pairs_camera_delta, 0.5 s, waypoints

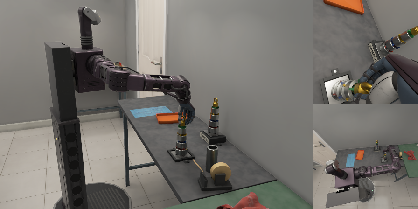R 119 83 1251, -17 98 11, 56 0 83, 19, tips 13 23 104, 18 54 105, 3 54 105, -11 49 102, -23 50 92. Base. Camera 1478, 1 -94 -34

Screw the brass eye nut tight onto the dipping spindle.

position x=+1 y=+0 z=+1 rotation rx=-0.3 ry=+51.2 rz=+18.3 grip=-14 thumb thumb_x=+0 thumb_y=+7 thumb_z=-2 index index_x=-1 index_y=-3 index_z=-1 middle middle_x=+0 middle_y=-4 middle_z=-1 ring ring_x=+0 ring_y=+0 ring_z=+0 little little_x=+0 little_y=+0 little_z=+0 | base forward=+0 left=+0 turn_left=+0.0
